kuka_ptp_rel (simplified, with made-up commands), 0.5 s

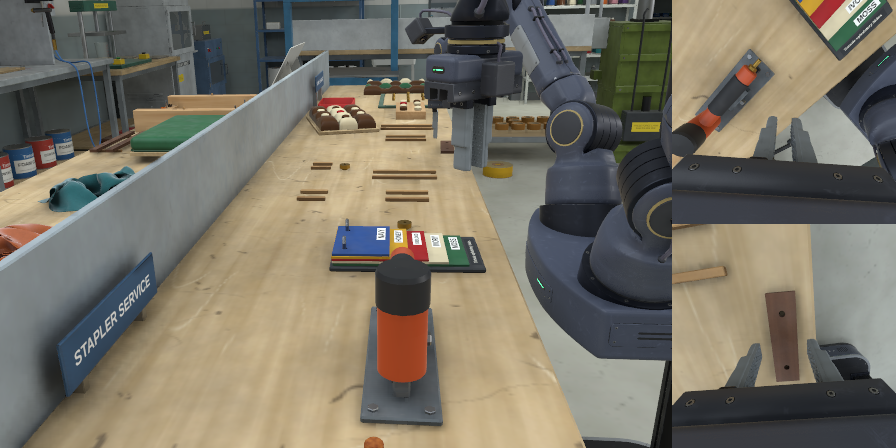R joints 47 28 -23 67 3 68 26, 286 -681 40, 0 0 -100, -100 5 0, 54. L joints -6 -7 -4 102 -21 86 -47, 332 303 211, 0 0 -100, -76 -65 0, 16. Torso joints 442. Base. Camera 415 1030 388, 10 -94 -34, -99 -10 -2

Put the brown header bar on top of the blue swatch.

R: PTP_REL {A1 1.54, A2 0.34, A3 2.43, A4 0.94, A5 -1.23, A6 -1.56, A7 0.79}
L: PTP_REL {A1 -0.02, A2 0.00, A3 0.02, A4 -0.06, A5 0.00, A6 0.07, A7 0.02}
